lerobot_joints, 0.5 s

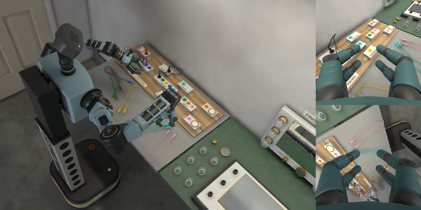R joints 44 123 -32 116 -56 90 30, 309 -439 304, 5 12 -99, -92 40 0, 31, tips 19 -24 131, 19 24 131, -19 24 131, -19 -24 131. L joints 54 42 -61 126 44 -49 118, 486 -27 232, 55 -70 -46, -79 -62 0, 29, tips 19 23 131, 19 -23 131, -19 -23 131, -19 23 131. Torso joints 686. Base. Camera -317 -1005 1500, 44 44 -79, 77 -64 7
{"right_j1.pos": 44.5, "right_j2.pos": 122.7, "right_j3.pos": -32.4, "right_j4.pos": 116.1, "right_j5.pos": -55.6, "right_j6.pos": 90.3, "right_j7.pos": 30.3, "right_grip.pos": 28, "right_thumb_x.pos": 18.5, "right_thumb_y.pos": -23.6, "right_thumb_z.pos": 130.7, "right_index_x.pos": 18.6, "right_index_y.pos": 23.9, "right_index_z.pos": 131.0, "right_middle_x.pos": -18.6, "right_middle_y.pos": 23.7, "right_middle_z.pos": 130.9, "right_ring_x.pos": -18.6, "right_ring_y.pos": -24.0, "right_ring_z.pos": 130.6, "left_j1.pos": 53.5, "left_j2.pos": 42.1, "left_j3.pos": -60.9, "left_j4.pos": 125.6, "left_j5.pos": 43.9, "left_j6.pos": -49.2, "left_j7.pos": 117.6, "left_grip.pos": 26, "left_thumb_x.pos": 18.5, "left_thumb_y.pos": 22.8, "left_thumb_z.pos": 131.2, "left_index_x.pos": 18.6, "left_index_y.pos": -22.9, "left_index_z.pos": 131.3, "left_middle_x.pos": -18.6, "left_middle_y.pos": -22.9, "left_middle_z.pos": 131.3, "left_ring_x.pos": -18.6, "left_ring_y.pos": 23.1, "left_ring_z.pos": 130.8, "t1.pos": 686.1, "forward.pos": 0.0, "left.pos": 0.0, "turn_left.pos": 0.0}

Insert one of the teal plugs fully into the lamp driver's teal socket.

{"right_j1.pos": 44.3, "right_j2.pos": 122.5, "right_j3.pos": -32.3, "right_j4.pos": 116.1, "right_j5.pos": -55.6, "right_j6.pos": 90.3, "right_j7.pos": 30.4, "right_grip.pos": 28, "right_thumb_x.pos": 18.5, "right_thumb_y.pos": -23.6, "right_thumb_z.pos": 130.6, "right_index_x.pos": 18.6, "right_index_y.pos": 24.4, "right_index_z.pos": 130.9, "right_middle_x.pos": -18.6, "right_middle_y.pos": 24.0, "right_middle_z.pos": 130.4, "right_ring_x.pos": -18.6, "right_ring_y.pos": -24.1, "right_ring_z.pos": 130.6, "left_j1.pos": 53.5, "left_j2.pos": 42.1, "left_j3.pos": -60.9, "left_j4.pos": 125.5, "left_j5.pos": 44.0, "left_j6.pos": -49.1, "left_j7.pos": 117.6, "left_grip.pos": 26, "left_thumb_x.pos": 18.5, "left_thumb_y.pos": 22.9, "left_thumb_z.pos": 131.1, "left_index_x.pos": 18.6, "left_index_y.pos": -22.9, "left_index_z.pos": 131.3, "left_middle_x.pos": -18.6, "left_middle_y.pos": -23.3, "left_middle_z.pos": 131.0, "left_ring_x.pos": -18.6, "left_ring_y.pos": 23.3, "left_ring_z.pos": 130.8, "t1.pos": 686.1, "forward.pos": -22.5, "left.pos": -130.4, "turn_left.pos": -0.2}
